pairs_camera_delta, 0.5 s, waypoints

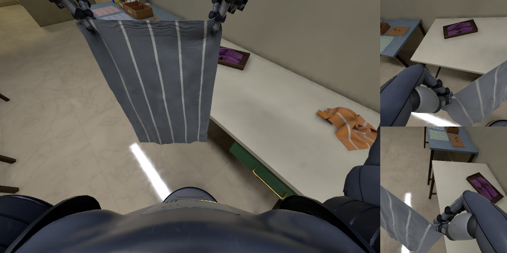R 55 -224 277, -32 65 69, -18 -75 63, 0, tips 15 40 125, 25 46 124, 6 51 127, -10 43 56, -22 42 51. L -222 -228 277, 31 66 68, -19 75 -64, 0, tips 16 -42 125, 24 -47 125, 7 -48 126, -10 -43 56, -22 -42 51. Base. Head 0 57. Camera 1403, 0 -54 -84

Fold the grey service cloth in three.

R: position x=+0 y=+1 z=-2 rotation rx=+0.0 ry=-0.1 rz=-0.1 thumb thumb_x=+4 thumb_y=+32 thumb_z=-15 index index_x=-7 index_y=-12 index_z=-6 middle middle_x=-2 middle_y=-17 middle_z=-10 ring ring_x=+0 ring_y=+0 ring_z=+0 little little_x=+1 little_y=-1 little_z=+1 | L: position x=+1 y=+1 z=-1 grip=+1 thumb thumb_x=+3 thumb_y=-31 thumb_z=-15 index index_x=-5 index_y=+13 index_z=-6 middle middle_x=-2 middle_y=+14 middle_z=-9 ring ring_x=+0 ring_y=+0 ring_z=+0 little little_x=+1 little_y=+1 little_z=+0 | base forward=+67 left=+0 turn_left=-0.2
